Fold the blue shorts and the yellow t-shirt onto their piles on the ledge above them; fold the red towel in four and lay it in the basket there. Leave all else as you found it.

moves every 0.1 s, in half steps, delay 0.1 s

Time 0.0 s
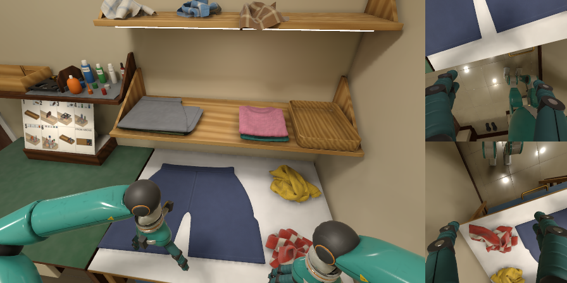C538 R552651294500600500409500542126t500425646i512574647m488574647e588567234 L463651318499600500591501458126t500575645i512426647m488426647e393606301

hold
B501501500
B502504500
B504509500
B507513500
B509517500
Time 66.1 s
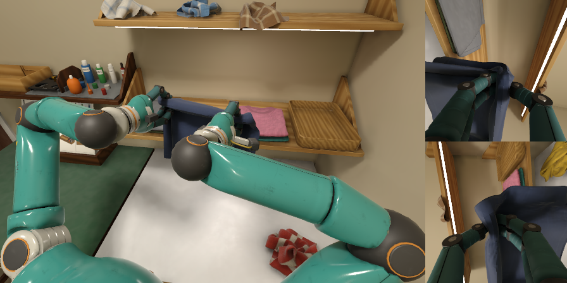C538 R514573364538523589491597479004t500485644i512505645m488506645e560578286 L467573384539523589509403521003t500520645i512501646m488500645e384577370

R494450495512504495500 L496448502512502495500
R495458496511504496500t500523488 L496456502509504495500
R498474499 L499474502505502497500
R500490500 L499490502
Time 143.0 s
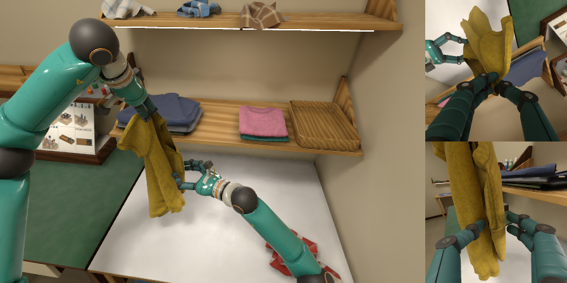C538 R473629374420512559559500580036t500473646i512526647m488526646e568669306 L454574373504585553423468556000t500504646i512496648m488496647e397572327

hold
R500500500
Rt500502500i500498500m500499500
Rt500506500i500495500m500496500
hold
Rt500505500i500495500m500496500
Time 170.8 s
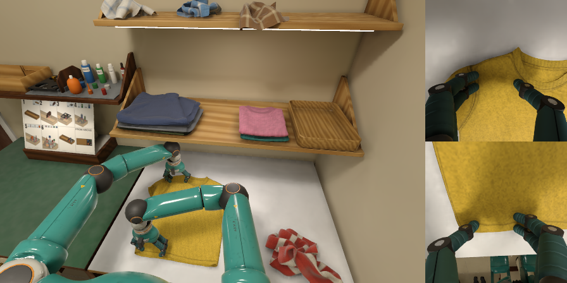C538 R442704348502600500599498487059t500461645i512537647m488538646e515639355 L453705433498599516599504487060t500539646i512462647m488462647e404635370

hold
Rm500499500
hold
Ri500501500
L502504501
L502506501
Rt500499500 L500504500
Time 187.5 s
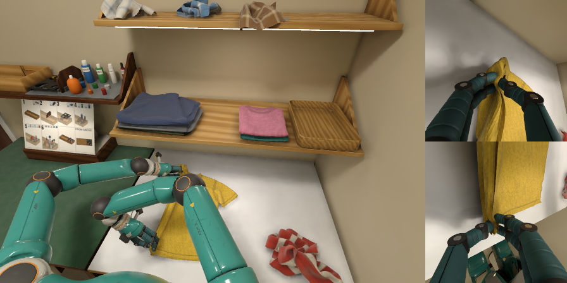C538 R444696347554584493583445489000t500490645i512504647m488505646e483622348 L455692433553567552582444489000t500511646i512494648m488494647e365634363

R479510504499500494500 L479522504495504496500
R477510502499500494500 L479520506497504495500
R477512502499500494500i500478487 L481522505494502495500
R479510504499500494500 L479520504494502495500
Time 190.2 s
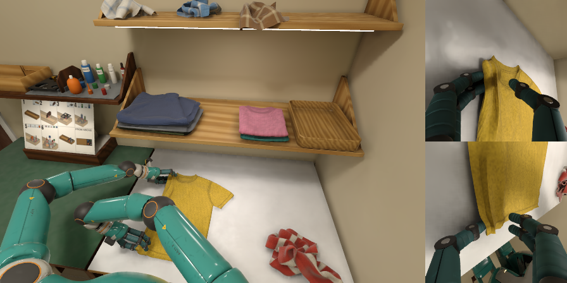C538 R432701349564576491576435490037t500475644i512530647m488529646e463632336 L444702435562566542576435489041t500531645i512470647m488475645e359640360

R497500500t500484503 L494506501m500485502
R497500500t500484503 L494504501
R497500500t500484502 L494504501m500485502
R497500500t500485502 L496502499
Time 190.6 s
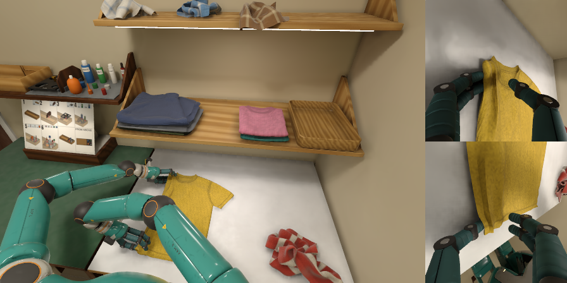C538 R432700349564576491576435490041t500472645i512530647m488529646e463632336 L444701435562566542576435489042t500530645i512470647m488472646e358640360

R497500500 L496502499m500487502
R496498502t500487502 L494502501
R496498502 L494500501m500490502
R497498500t500490501 L497498500m500492501
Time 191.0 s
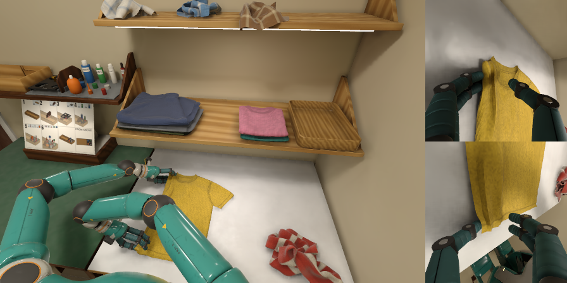C538 R432699349564577491576436490046t500467646i512530647m488529646e463631336 L443700435562566542576436489044t500530645i512470647m488468647e358640359

R497496500 L496498499499500502500
R493494502501500506500t500494500 L492496501499500504500m500496500
R487494503501500508500t500497500 L487494500501500506500m500498500
R485492503501500508500t500501500 L484492497501500506500m500503500
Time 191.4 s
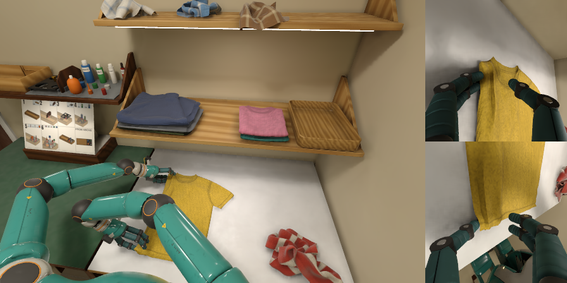C538 R431698349562578492577437490052t500461647i512530647m488529646e463630337 L442699435561567542577437490047t500530645i512470647m488463648e358639359

R480490502501500508500t500508499 L480490496501500506500m500507499
R482486503501500508500t500509499 L478488498501500506500m500508499
R485486503502500510500t500507499 L478486498501500506500
R487484503504500514500 L478484495501500508500
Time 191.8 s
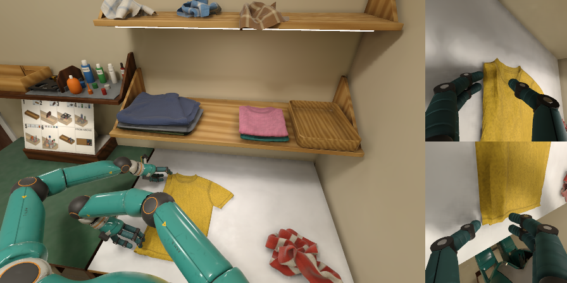C538 R427696350557582492581442489047t500466646i512530647m488529646e463628336 L438697434558570542579440489044t500530645i512470647m488468647e355636358

R490482502505500517500t500502500 L479480494501500511500
R493476502506498518500 L481478492500502513500m500501500
R495474503506498518500 L479474491499502514500
R496472505505498519500 L477472487499502514500
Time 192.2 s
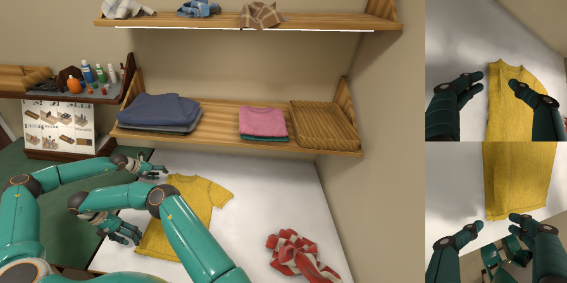C538 R424692350547588496587452488043t500470646i512530647m488529646e468622339 L433693433553574543584447489043t500530645i512470647m488470647e353631356

R496468505505498519500 L479470485500502513500
R498466506506500518500 L479468485500500513500
R499472504504500514500 L483470486500500510500
R499484502 L491484492
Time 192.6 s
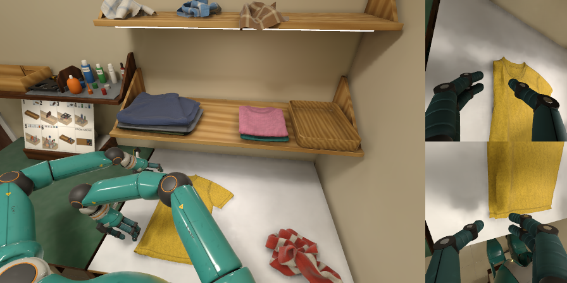C538 R423685351534594500593466487043t500470646i512530647m488529646e476615343 L428686430545579542589455488043t500530645i512470647m488471647e351625354

R500496500
R500500500500500500500
hold
L500500500
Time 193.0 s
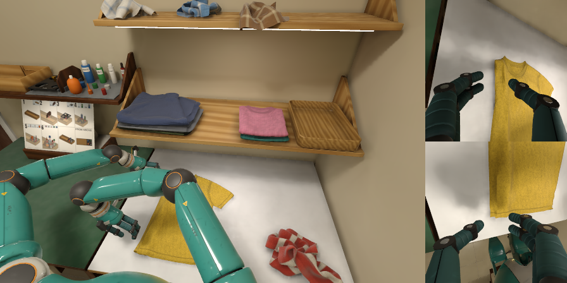C538 R423683351531595501594469487043t500470646i512530647m488529646e478613344 L427684429544580542590457488043t500530645i512470647m488471647e350624354

R507500498502500501500t500493500i500506500m500507500 L497500500500500503500t500507500i500494500m500493500
R525496497503500505500t500491500i500508500m500508500 L493498499499500504500t500509500i500492500m500492500
R542492499505498509500 L493494496499502504500
R552490496505498509500m500504500e566470518 L493492496501502506500
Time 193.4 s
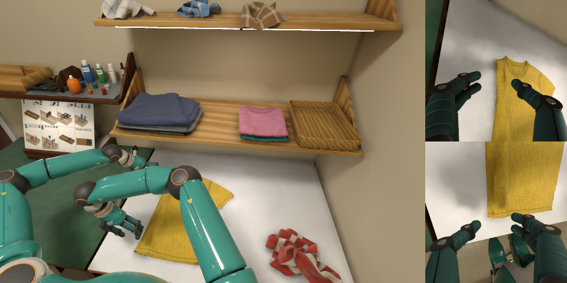C538 R427682351529596503595472487055t500463646i512535647m488535646e481612345 L426684429542581541590459488055t500537646i512465647m488465647e350624354

R555490496508500509500 L491492492499500507500t500501500
R558490498510500510500 L489492488499500507500m500499500
R563494502508498512500 L490494484499500507500
R565492506507498514500 L492492481499500507500
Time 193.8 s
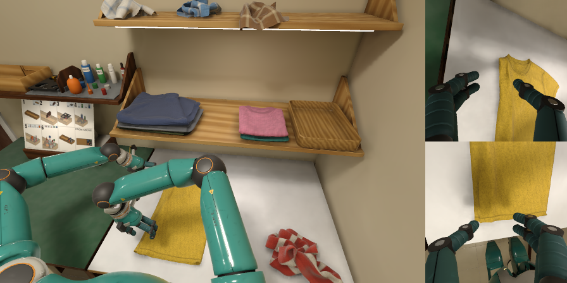C538 R439680351521597510597481486059t500461646i512537647m488537646e497605349 L424682427538583541592464487059t500539645i512463647m488463647e349621353

R566494508508498512500 L493492477498502509500
R568496509510500513500 L493490474497502510500
R571498514511500512500 L495490465494502511500
R579500523510500510500 L496490448490502512500
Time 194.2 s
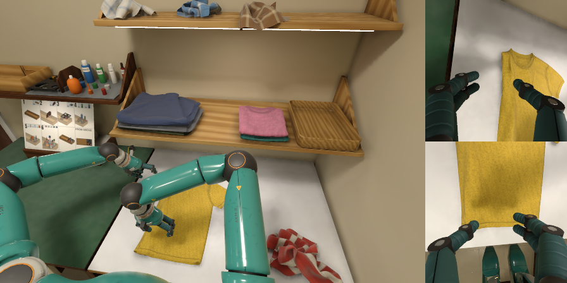C538 R454679353510598517599492486059t500461646i512537647m488537646e517602350 L422680421533586539594470487059t500539645i512463647m488463647e348619351

R583502534510500510500e600498479 L497488431489502514500
R585504544512500510500 L497488418489502514500e488474483
R579504552512500510500 L498490408487504515500e488474483
R567504557512500510500 L499490406487504515500e493478486
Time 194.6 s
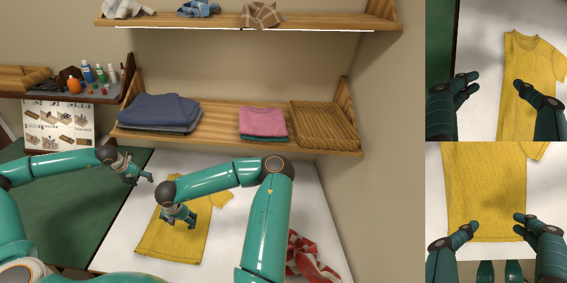C538 R472680361502597525599502486059t500461646i512537647m488537646e539602345 L422678405524592532597478488059t500539645i512463647m488463647e346615348

R551506557511500509500 L504496410486504514500e498484493
R530506555509500505500 L509500417487502513500e507486501
R513506554507500501500 L516504420488502511500
R505508553 L528508422488502511500
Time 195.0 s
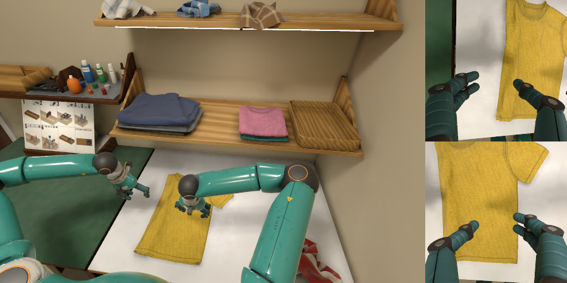C538 R481681374496595532599508487059t500461646i512537647m488537646e553606340 L423677385515596523598487487059t500539645i512463647m488463647e345611346

R504510552504500498500 L538512422487500510500
R502510551 L546516424488500508500
R502512548506502499500 L553518429490502510500
R500514547 L557520433490502510500e574494545
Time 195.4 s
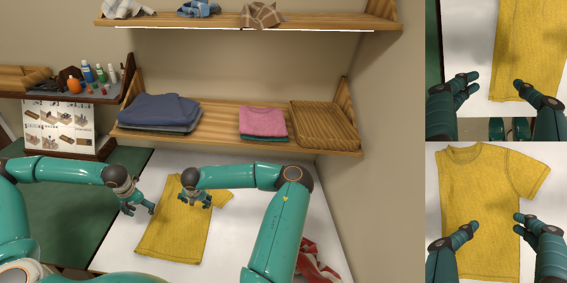C538 R481683385497594534599508487059t500461646i512537647m488537646e551609342 L432680368509599514599493487059t500539645i512463647m488463647e352610352

R502514548504500498500 L558520439490500510500
R500514547504500498500e483508512 L556520447491500508500
R500514547504500498500 L554522456492500506500
R498514547501500498500 L552522465493500505500
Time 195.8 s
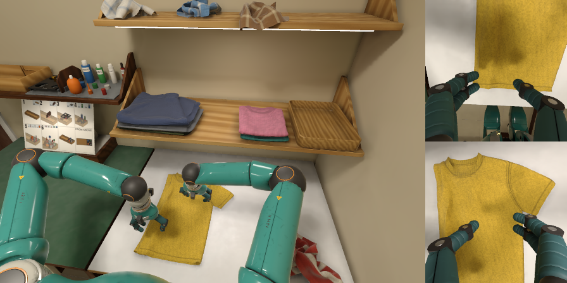C538 R482686396499593537599507487059t500461646i512537647m488537646e548612345 L444684355502600507599499487059t500539645i512463647m488463647e370609362

R497518544498500496500 L551524469493500502500
R495518545498500496500 L549524475494500501500
R496520543497500495500 L547526477
R494520542497500495500 L545526480497500500500
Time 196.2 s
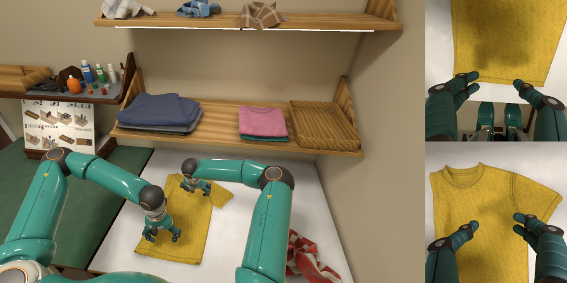C538 R481690406501593536599504487059t500461646i512537647m488537646e543615348 L455690349500600503599500487059t500539645i512463647m488463647e385613367

R492518538498500496500 L544526484497500500500
R494518536498500496500 L541524487497502500500
R496514527 L532518490e536512503
R497508513 L517510495498500499500e514502501
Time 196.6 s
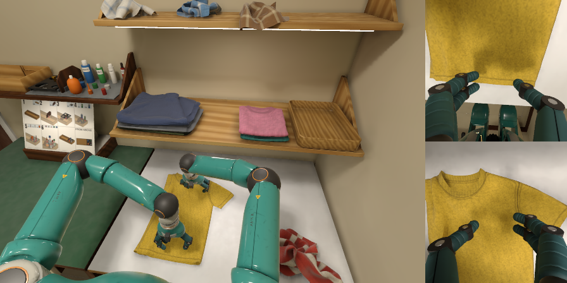C538 R479694414504594533599500487059t500461646i512537647m488537646e535620351 L465695345499600501599501486059t500539645i512463647m488463647e397617369

hold
hold
R500500500
R501500506498500499500
